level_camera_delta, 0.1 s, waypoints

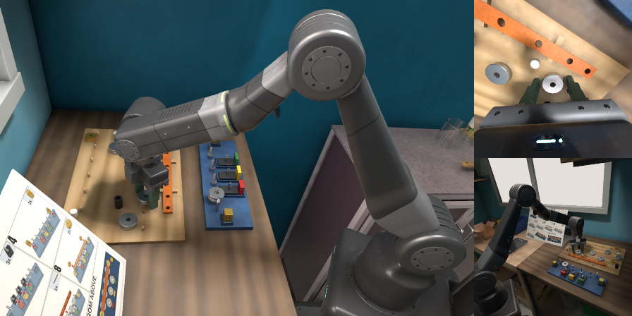R -114 633 563, 0 100 0, 68 0 -73, 51. Base. Camera 1509, 11 64 76, 99 -17 0

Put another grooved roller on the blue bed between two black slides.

R500499500499500500460 B501499500
